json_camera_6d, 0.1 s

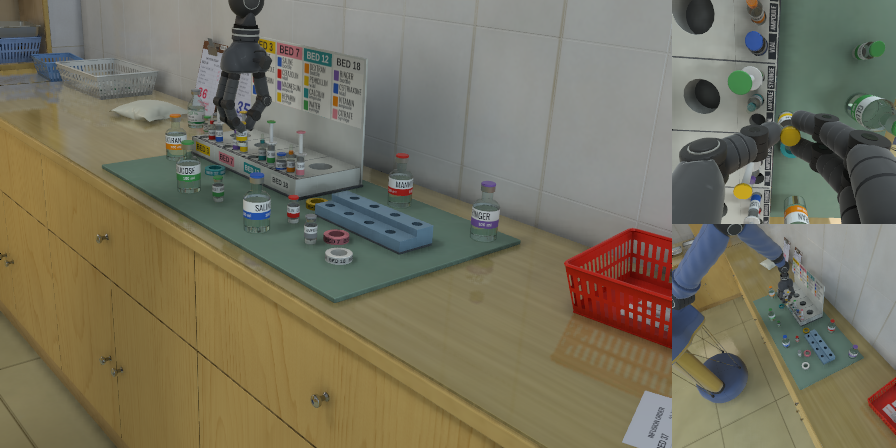R -206 -230 1758, -6 95 32, -78 16 -61, 8, tips 0 -14 176, 15 16 178, -15 17 178. Base. Camera 544, 4 -94 -34
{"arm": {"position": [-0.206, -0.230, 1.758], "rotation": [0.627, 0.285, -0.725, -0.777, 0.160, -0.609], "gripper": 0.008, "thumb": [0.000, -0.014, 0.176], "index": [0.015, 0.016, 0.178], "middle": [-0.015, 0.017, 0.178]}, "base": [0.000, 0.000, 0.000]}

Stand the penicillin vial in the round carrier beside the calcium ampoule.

{"arm": {"position": [-0.197, -0.228, 1.798], "rotation": [0.626, 0.292, -0.723, -0.777, 0.164, -0.607], "gripper": 0.000, "thumb": [0.000, -0.005, 0.173], "index": [0.015, 0.009, 0.175], "middle": [-0.015, 0.012, 0.176]}, "base": [0.000, 0.000, 0.000]}
